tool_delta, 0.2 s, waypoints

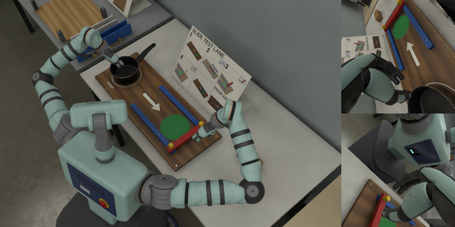R 37 1219 695, -11 96 24, -92 -1 -40, 38, tips 13 14 105, 20 64 106, 5 65 106. L -357 1224 1120, 2 94 34, -84 -17 51, 22, tips 13 -22 105, 18 -56 105, 4 -57 105. Base. Camera 2259, -6 83 56, 100 8 0

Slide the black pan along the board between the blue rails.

R500499500500500500501t500500500i500500500m500500500 L469479543500500499500t500500500i500500500 B500500500
